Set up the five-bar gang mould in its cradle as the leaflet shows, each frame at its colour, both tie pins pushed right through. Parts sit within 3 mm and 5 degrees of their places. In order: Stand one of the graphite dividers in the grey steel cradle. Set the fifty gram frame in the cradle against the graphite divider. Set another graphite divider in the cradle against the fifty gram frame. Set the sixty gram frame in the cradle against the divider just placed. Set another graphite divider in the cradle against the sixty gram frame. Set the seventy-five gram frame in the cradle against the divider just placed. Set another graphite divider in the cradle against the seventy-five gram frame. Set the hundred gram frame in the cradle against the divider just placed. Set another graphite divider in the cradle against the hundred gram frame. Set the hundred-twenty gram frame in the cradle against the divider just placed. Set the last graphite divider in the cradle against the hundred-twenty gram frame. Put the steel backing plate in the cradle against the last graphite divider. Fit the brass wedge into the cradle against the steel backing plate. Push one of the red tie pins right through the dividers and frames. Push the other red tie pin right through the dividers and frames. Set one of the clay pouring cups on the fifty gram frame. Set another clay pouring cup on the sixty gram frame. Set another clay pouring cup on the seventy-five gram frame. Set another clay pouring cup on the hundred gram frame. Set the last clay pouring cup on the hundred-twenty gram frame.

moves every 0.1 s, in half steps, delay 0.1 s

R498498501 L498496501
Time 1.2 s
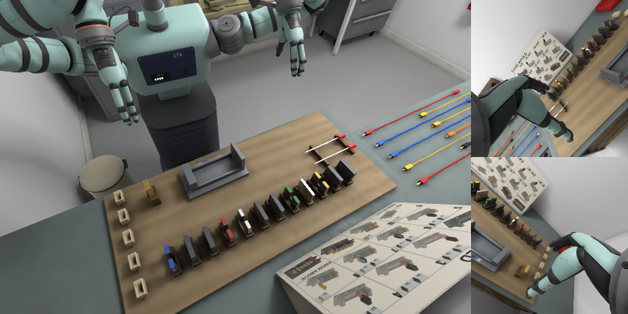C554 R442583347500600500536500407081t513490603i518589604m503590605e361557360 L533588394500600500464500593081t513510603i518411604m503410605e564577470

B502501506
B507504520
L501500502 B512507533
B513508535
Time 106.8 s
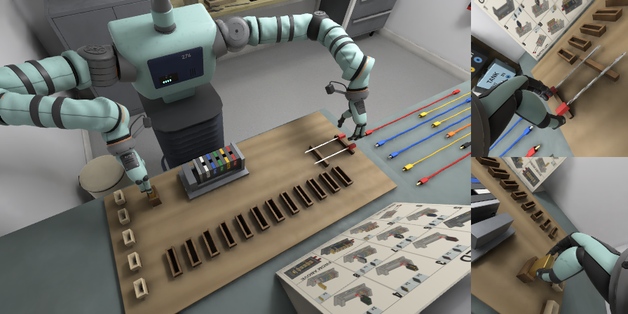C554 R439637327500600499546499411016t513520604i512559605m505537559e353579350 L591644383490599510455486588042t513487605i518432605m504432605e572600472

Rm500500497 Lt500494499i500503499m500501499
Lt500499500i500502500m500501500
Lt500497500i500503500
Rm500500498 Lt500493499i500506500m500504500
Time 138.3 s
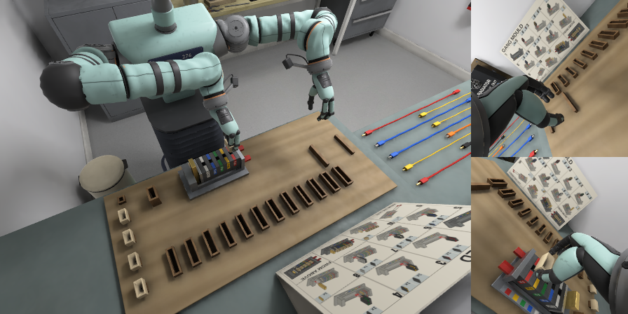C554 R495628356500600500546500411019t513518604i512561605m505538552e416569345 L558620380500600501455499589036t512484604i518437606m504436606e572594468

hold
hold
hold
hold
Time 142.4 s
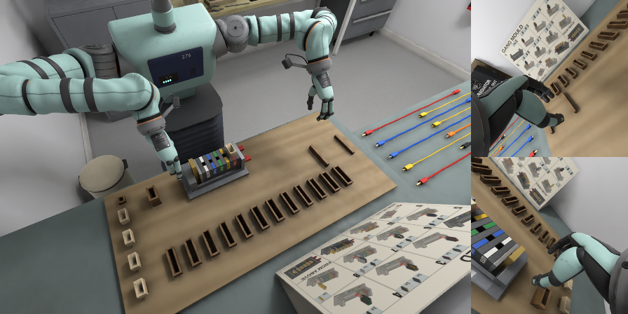C554 R456627332500600500546500411035t513507605i513572605m505536562e373571343 L558620379499600501455499589036t512484604i518437606m504436606e572594468

R407508445
R407510447
R407514447
R413522449
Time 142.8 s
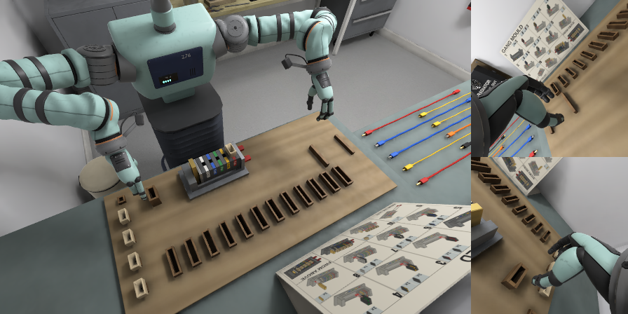C554 R436629320501600500546500411035t513507605i513572605m505536562e352576351 L558620379500600501455499589036t512484604i518437606m504436606e572594468

R429544459
R448562470
R470556484
R489540496
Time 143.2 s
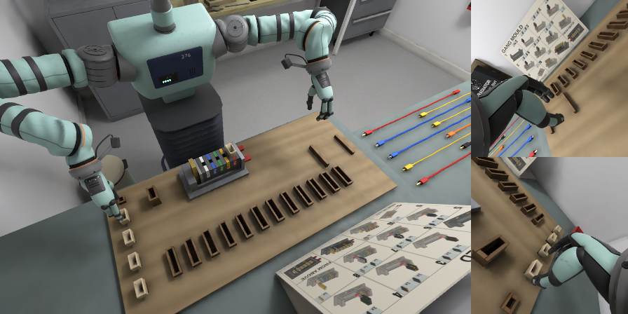C554 R421640311500600500546500411035t513507605i513572605m505536562e342580358 L558620379500600501455499589036t512484604i518437606m504436606e572594468

R498520501
R499504503
hold
hold
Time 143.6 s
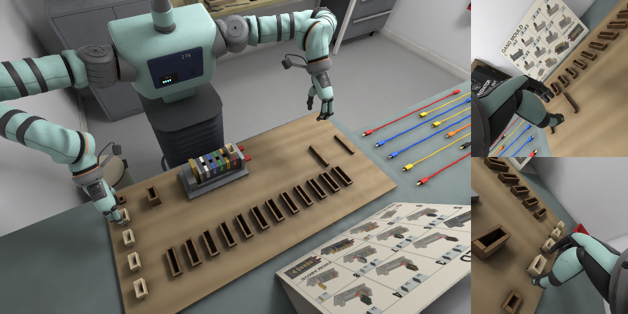C554 R421645311500600500545500411035t513507605i513572605m505536562e342581358 L558620379500600501455499589036t512484604i518437606m504436606e572594468

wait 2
R501498502
R502498504
hold
R501496502
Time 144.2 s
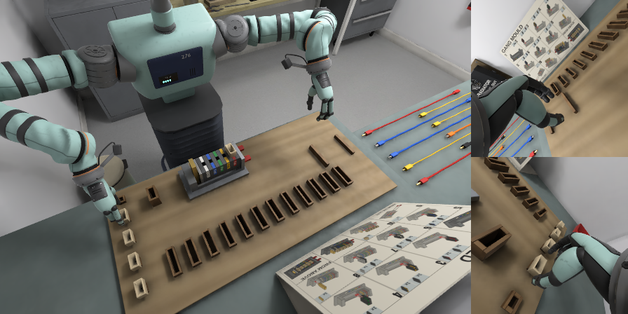C554 R421645311500600500545500411035t513507605i513572605m505536562e342581358 L558620379500600501455499589036t512484604i518437606m504436606e572594468

hold
hold
R499510503t500505500i500495500
R499520503t500510500i500489500
R501524502500498500500t500511500i500488500
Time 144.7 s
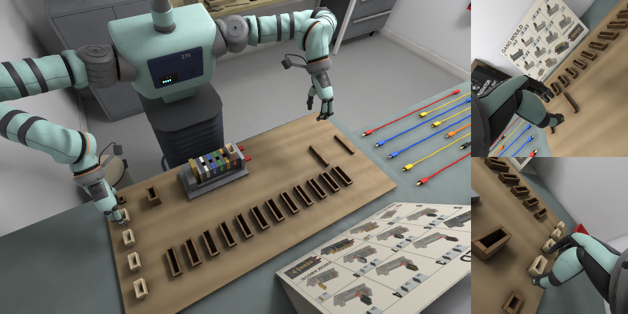C554 R421646311500600500545500411034t513507605i513571605m505536562e342582357 L558620379500600501455499589036t512484604i518437606m504436606e572594468

R500520500t500511500i500493500
R498512501t500503500i500495500
R499502503t500500499
Rt500505498i501491498m500500499
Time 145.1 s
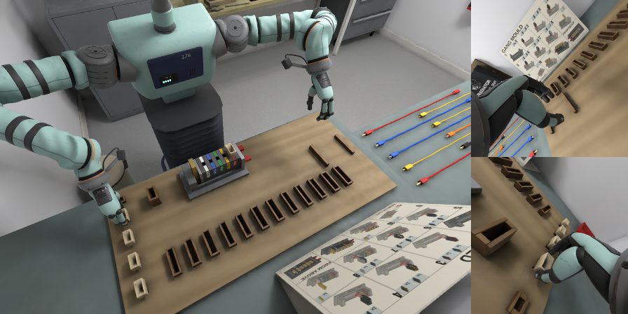C554 R421650311500600500546500411020t513516605i512562606m505536562e343583356 L558620379500600501455499589036t512484604i518437606m504436606e572594468

Rt501511498i502486497m500500497
Rt501513497i502485496
Rt501513498i502485497m500500497
Rm500500497
hold
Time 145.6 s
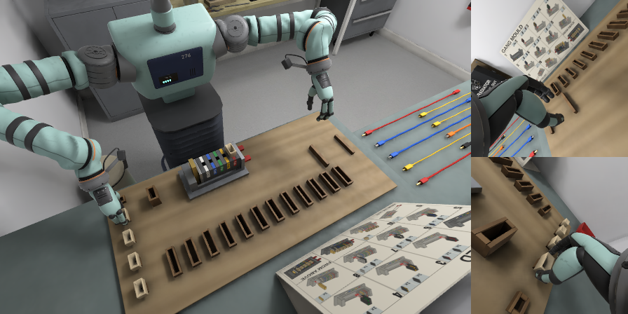C554 R422651311500600500546500411019t513517604i513560605m505536559e343583356 L558620379500600501455499589036t512484604i518437606m504436606e572594468

Ri502485496m500500497
hold
hold
Rm500500498
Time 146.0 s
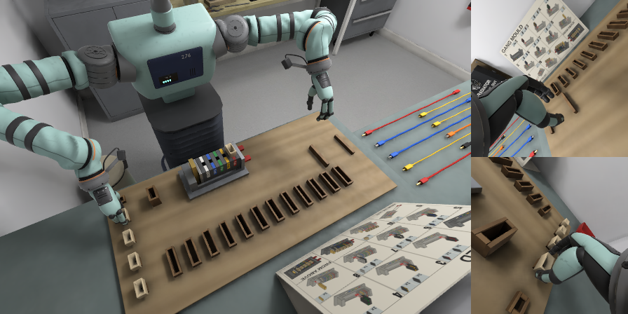C554 R422651311500600500546500411019t513517604i513560605m505536556e343583356 L558620379500600501455499589036t512484604i518437606m504436606e572594468

hold
R499494503
R499478503m500501498
R499458503
R508432507
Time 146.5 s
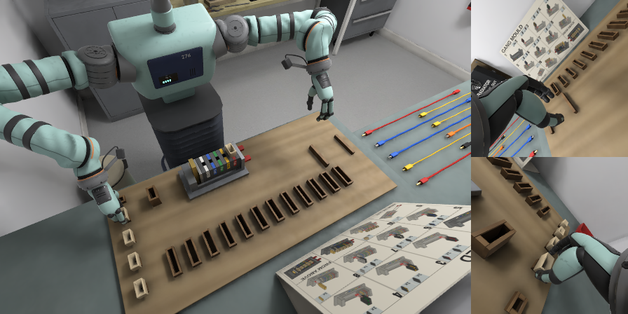C554 R422648311500600500546500411019t513517604i513560605m505537553e343583357 L558620379500600501455499589036t512484604i518437606m504436606e572594468

R520416515
R543420528
R563434543e540476474
R578452551
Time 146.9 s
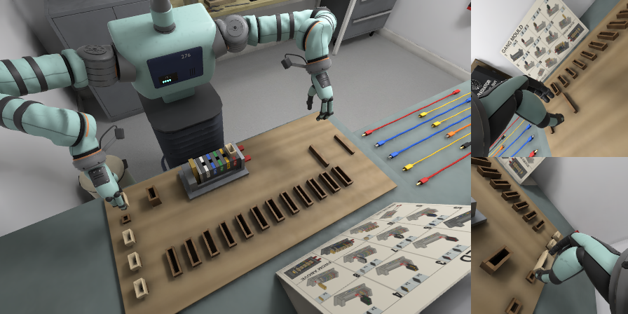C554 R428632316500600500546500411019t513516604i513560605m505537553e344579357 L557619379500600501455499589036t512484604i518437606m504436606e572594468

R585464556
R586472558
R586474558
R586476558
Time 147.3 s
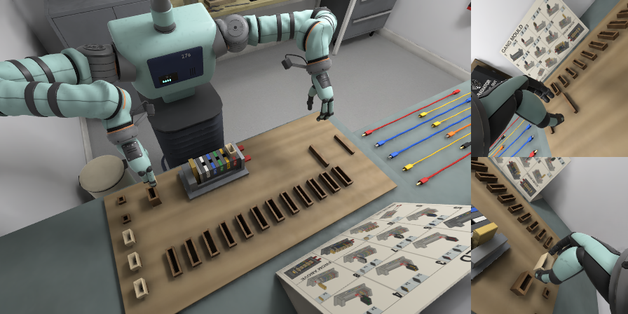C554 R447625328500600500546500411019t513516604i513560605m505537553e358574348 L558620379500600501455499589036t512484604i518437606m504436606e572594468

R588480557
R590486556
R590490556
R590492556
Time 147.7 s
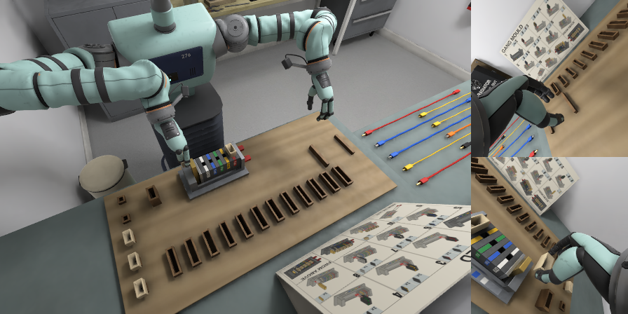C554 R467621340500600500546500411019t513516604i513560605m505537553e380570342 L558620379500600501455499589036t512484604i518437606m504436606e572594468

R587496555
R580506550
R567520541t502514497
R539530525
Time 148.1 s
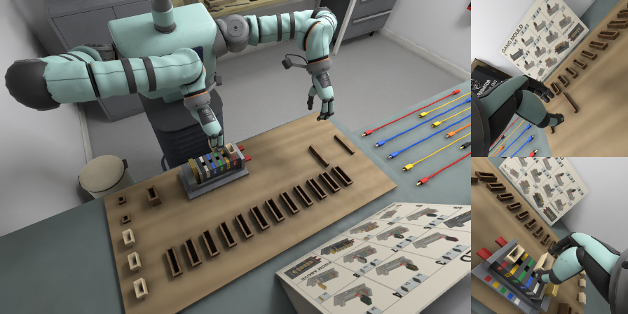C554 R486622351499600500546500411019t513516604i513560605m505537553e404567343 L558620380500600501455499589036t512484604i518437606m504436606e572594468

R512532510
R498520501
hold
hold
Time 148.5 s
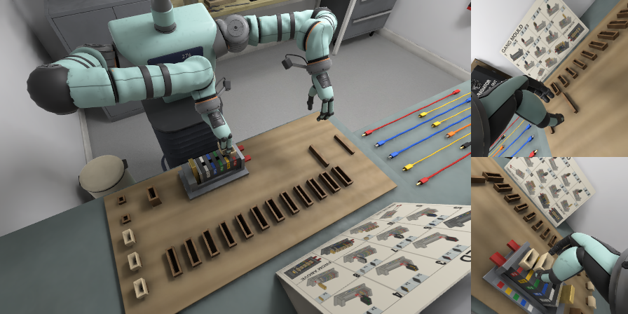C554 R490628353500600500546500411019t514516605i513560605m505537553e411570343 L558620379500600501455499589036t512484604i518437606m504436606e572594468

hold
hold
hold
R494498501
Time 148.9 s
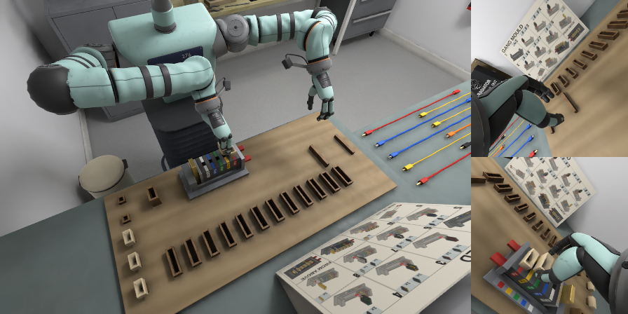C554 R490628353500600500546500411019t514516605i513560605m505537553e411570343 L558620380500600501455499589036t512484604i518437606m504436606e572594468

R493498499
R496496500
hold
hold
hold
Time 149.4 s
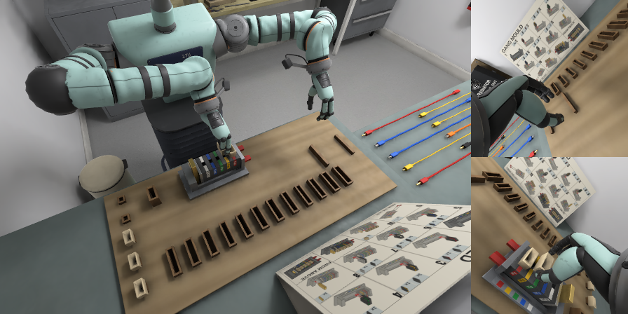C554 R489628353500600500546500411019t514516605i513560605m505537553e411570343 L558620379500600501455499589036t512484604i518437606m504436606e572594468

R500502500500502500500
R503506501
R501510502
R498512501
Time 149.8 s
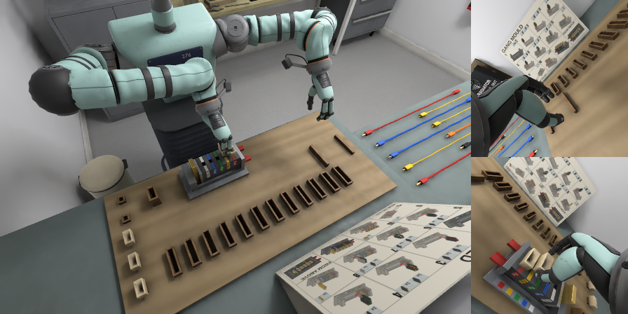C554 R490629353500600500545500411019t514516605i513560605m505537553e412570343 L558620379500600501455499589036t512484604i518437606m504436606e572594468

R498510501
R498508501
R496508502
R496508502
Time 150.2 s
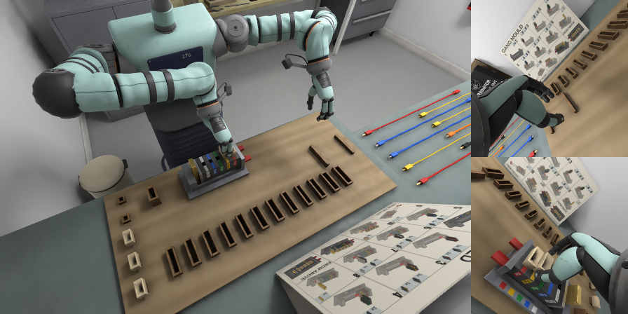C554 R490632353500600500545500411019t514517605i513560605m505537553e413572343 L558620379500600501455499589036t512484604i518437606m504436606e572594468

R498506501
R498502501
R496500502
hold
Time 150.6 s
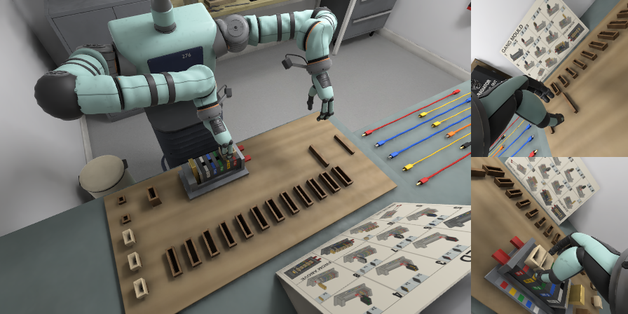C554 R490634353500600500545500411019t514517604i513560605m505537553e413573343 L558620379500600501455499589036t512484604i518437606m504436606e572594468

hold
Rt500514497
Rt500510498i501490498
R498496501t500504500i500496500
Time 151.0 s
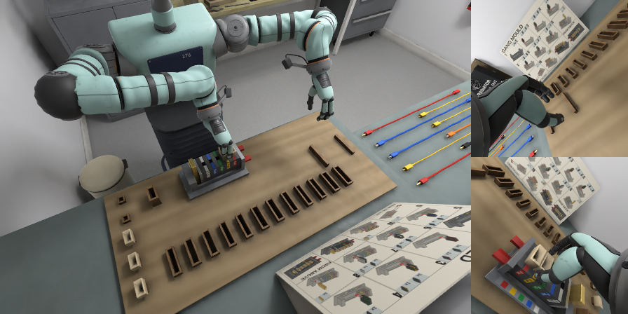C554 R490634353500600500545500411019t514517604i513560605m505537553e413573343 L558620379500600501455499589036t512484604i518437606m504436606e572594468

R498494501t500499500i500501500
Rt500499500i500501500
Rt500498500i500502500
R496494500t500498500i500502500
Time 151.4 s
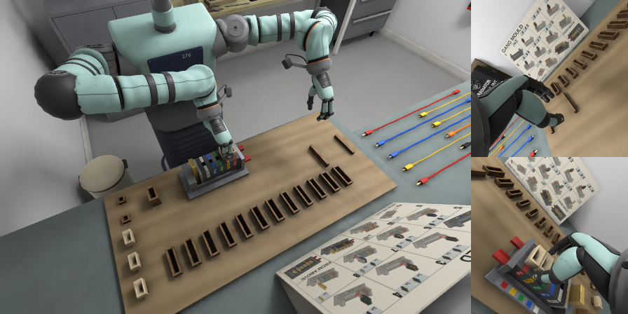C554 R490634353500600500545500411022t513515605i513562605m505537553e413573343 L558620380500600501455499589036t512484604i518437606m504436606e572594468

R496488500t500494500i500506500m500500502
R498472501t500492500i500509500m500499505
R495456498m500500506
R472450480m500500505
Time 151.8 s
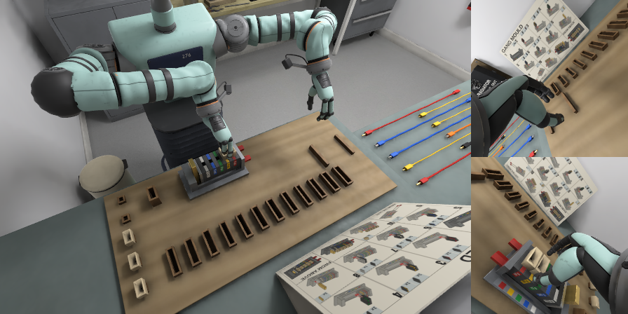C554 R490630353500600500545500411031t513509605i513569606m505537555e412571343 L558620379500600501455499589036t512484604i518437606m504436606e572594468

R448456457m500500505
R431478440i500501500
R423498433m500500503
R421508429
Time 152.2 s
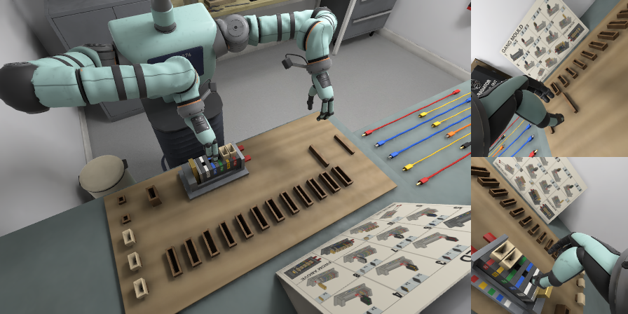C554 R479623343500600500546500411035t513506605i513571606m505537561e399568342 L558620380500600501455499589036t512484604i518437606m504436606e572594468

R422510431
R420510432
R420508432
R420508432
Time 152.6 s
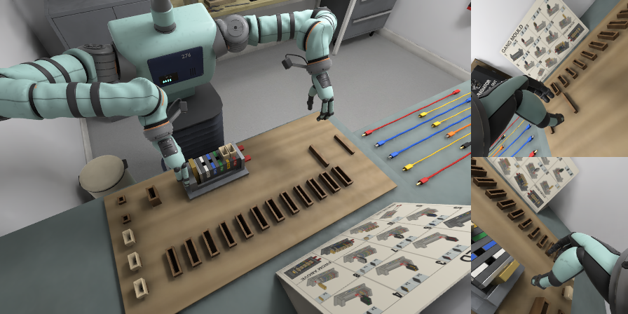C554 R462626327500600500546500411036t513506605i513572606m505537562e378572342 L558620379499600501455499589036t512484604i518437606m504436606e572594468

R420510432
R422510431
R422510431
R423514433
